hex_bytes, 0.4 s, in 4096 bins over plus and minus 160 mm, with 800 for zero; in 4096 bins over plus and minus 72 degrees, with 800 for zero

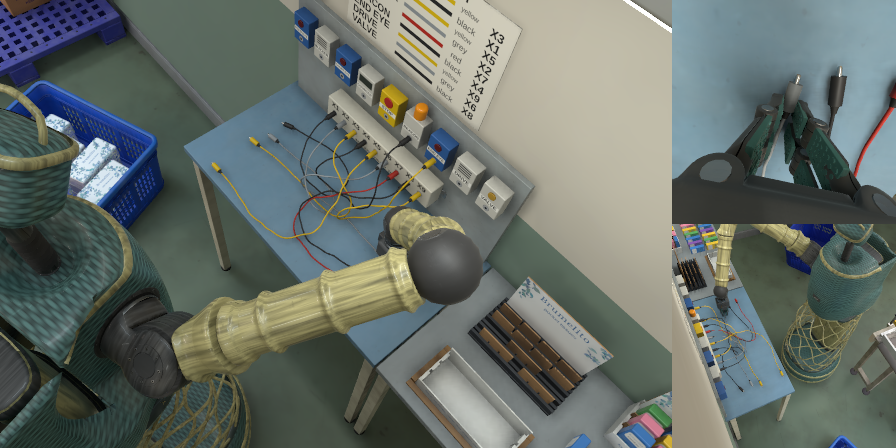R 228 1404 664, 1 100 -1, -81 1 -59, 13. Base. Camera 2272, 5 87 49, 100 -6 0

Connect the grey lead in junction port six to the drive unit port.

80A7F76CE7FE7FE7DEFF2800800800
